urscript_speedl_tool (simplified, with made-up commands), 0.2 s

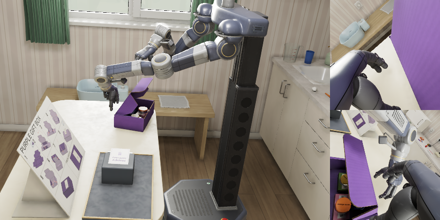R -65 671 1863, -8 99 -13, -72 -14 -67, 78, tips 15 0 125, 24 93 125, 7 93 126, -10 40 66, -22 39 60. L -208 840 1803, 9 100 -1, -12 0 -99, 78, tips 15 0 124, 24 -93 125, 6 -93 125, -10 -40 66, -21 -39 59. Base. Camera 1747, 3 43 90, 100 -7 0

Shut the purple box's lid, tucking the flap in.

right: speedl(in_tool([0.040, 0.054, 0.028, 0.36, 0.07, 0.37]), a=5)
right: rq_move(50)
right: set_thumb([0.000, 0.000, 0.000])
right: set_index([0.000, 0.000, 0.000])
right: set_middle([0.000, 0.000, 0.000])
right: set_ring([0.000, 0.000, 0.000])
right: set_little([0.000, 0.000, 0.000])
left: speedl(in_tool([0.011, -0.006, 0.005, 0.00, 0.00, 0.00]), a=5)
left: rq_move(48)
left: set_thumb([0.000, 0.000, 0.000])
left: set_index([0.000, 0.000, 0.000])
left: set_middle([0.000, 0.000, 0.000])
left: set_ring([0.000, 0.000, 0.000])
left: set_little([0.000, 0.000, 0.000])
set_base([0.000, 0.000, 0.00])
